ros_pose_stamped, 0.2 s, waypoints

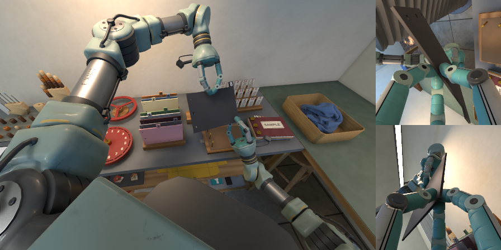R 517 55 221, 31 60 74, 42 61 -67, 0, tips 0 -10 145, 6 4 145, -4 4 145. L 510 164 322, -49 -48 -73, 42 60 -68, 0, tips 0 9 146, 5 -5 146, -5 -5 145. Base. Head 28 48. Camera 96 37 623, 58 31 -75, 46 -89 0
right_pose: {position: {x: 0.5174, y: 0.0550, z: 0.2210}, orientation: {x: -0.357, y: 0.070, z: -0.263, w: 0.894}}
right_gripper: {position: 0.0000}
right_thumb: {thumb_x: 0.0000, thumb_y: -0.0099, thumb_z: 0.1454}
right_index: {index_x: 0.0055, index_y: 0.0038, index_z: 0.1449}
right_middle: {middle_x: -0.0045, middle_y: 0.0038, middle_z: 0.1454}
left_pose: {position: {x: 0.5097, y: 0.1638, z: 0.3216}, orientation: {x: -0.302, y: -0.880, z: 0.327, w: 0.166}}
left_gripper: {position: 0.0000}
left_thumb: {thumb_x: 0.0000, thumb_y: 0.0091, thumb_z: 0.1461}
left_index: {index_x: 0.0051, index_y: -0.0045, index_z: 0.1457}
left_middle: {middle_x: -0.0048, middle_y: -0.0046, middle_z: 0.1447}
base: {forward: 0.0000, left: 0.0000, turn_left: 0.000}
head: {pan: 0.483, tilt: 0.844}

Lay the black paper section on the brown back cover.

right_pose: {position: {x: 0.5167, y: 0.0541, z: 0.2194}, orientation: {x: -0.357, y: 0.070, z: -0.263, w: 0.894}}
right_gripper: {position: 0.0350}
right_thumb: {thumb_x: 0.0000, thumb_y: 0.0169, thumb_z: 0.1275}
right_index: {index_x: -0.0244, index_y: -0.0139, index_z: 0.1159}
right_middle: {middle_x: 0.0264, middle_y: -0.0152, middle_z: 0.1150}
left_pose: {position: {x: 0.5094, y: 0.1638, z: 0.3217}, orientation: {x: -0.302, y: -0.880, z: 0.327, w: 0.166}}
left_thumb: {thumb_x: 0.0000, thumb_y: 0.0102, thumb_z: 0.1462}
left_index: {index_x: 0.0051, index_y: -0.0050, index_z: 0.1457}
left_middle: {middle_x: -0.0048, middle_y: -0.0051, middle_z: 0.1447}
base: {forward: -0.0001, left: 0.0001, turn_left: 0.000}
head: {pan: 0.481, tilt: 0.844}
